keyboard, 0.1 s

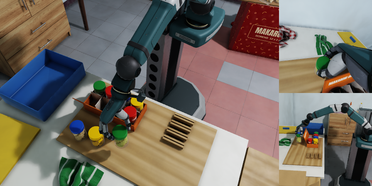R -67 699 370, 30 92 -26, -89 17 -42, 48, tips 15 16 124, 21 78 125, 4 79 125. Base. Camera 1632, 0 79 61, 100 0 0

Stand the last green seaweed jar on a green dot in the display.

> r22 x15
